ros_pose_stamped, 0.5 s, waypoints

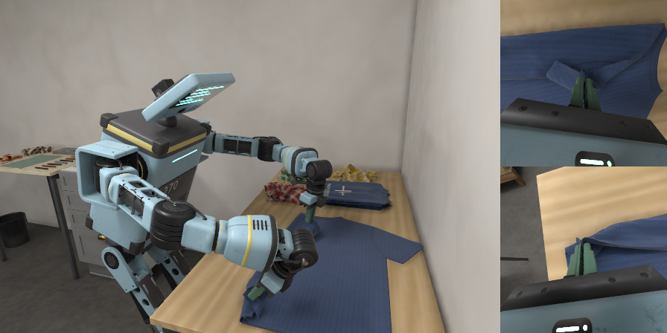R 504 -293 880, -62 3 -78, 3 100 1, 4. L 584 131 905, -17 8 -98, 44 90 0, 4. Base. Camera 754 -949 1448, -33 90 -29, 94 33 -5
right_pose: {position: {x: 0.5042, y: -0.2926, z: 0.8804}, orientation: {x: -0.011, y: -0.944, z: -0.010, w: 0.331}}
right_gripper: {position: 0.0039}
left_pose: {position: {x: 0.5837, y: 0.1315, z: 0.9052}, orientation: {x: -0.223, y: -0.970, z: -0.021, w: 0.094}}
left_gripper: {position: 0.0039}
base: {forward: 0.0000, left: 0.0000, turn_left: 0.000}

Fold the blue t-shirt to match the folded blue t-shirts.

right_pose: {position: {x: 0.5119, y: -0.2923, z: 0.8698}, orientation: {x: -0.012, y: -0.941, z: -0.007, w: 0.338}}
right_gripper: {position: 0.0012}
left_pose: {position: {x: 0.5978, y: 0.1310, z: 0.8755}, orientation: {x: -0.242, y: -0.965, z: -0.024, w: 0.094}}
left_gripper: {position: 0.0016}
